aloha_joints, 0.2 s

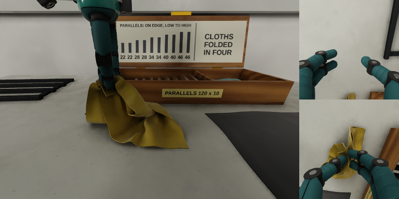R joints 127 30 -93 94 109 -74 72, 417 73 106, 1 1 -100, 97 25 2, 0, tips 0 -12 146, 12 5 147, -12 6 147. L joints 140 104 -120 114 -74 82 32, 405 404 146, 1 0 -100, 100 1 1, 44, tips 0 31 146, 12 -30 147, -12 -30 146. Torso joints 439. Base. Head 0 24. Camera 197 0 162, 91 0 -41, 0 -100 0
[2.439, 1.819, -2.094, 1.989, -1.295, 1.438, 0.550, 0.35, 0.000, 0.031, 0.146, 0.012, -0.030, 0.147, -0.012, -0.030, 0.146, 2.218, 0.518, -1.617, 1.645, 1.907, -1.284, 1.265, 0.00, 0.000, -0.012, 0.146, 0.012, 0.005, 0.147, -0.012, 0.006, 0.147, 0.439, 0.000, 0.000, 0.000, -0.001, 0.419]

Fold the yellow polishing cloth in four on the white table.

[2.439, 1.818, -2.094, 1.988, -1.295, 1.438, 0.549, 0.35, 0.000, 0.031, 0.146, 0.012, -0.030, 0.147, -0.012, -0.030, 0.146, 2.185, 0.460, -1.616, 1.573, 1.881, -1.273, 1.188, 0.00, 0.000, 0.000, 0.141, 0.012, -0.004, 0.144, -0.012, -0.003, 0.144, 0.439, 0.000, 0.000, 0.000, -0.001, 0.419]
